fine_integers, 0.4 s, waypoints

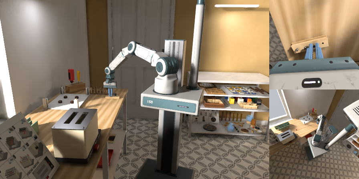R -253 -574 31, 0 0 -100, 32 -95 0, 8. Base. Camera 1325 303 623, -89 -36 -29, -38 92 1
-25273,-57363,3138,-30989,-5124,27,773,0,0,0

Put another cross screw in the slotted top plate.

-23596,-56954,7714,-30997,-5129,22,0,2,-4,1
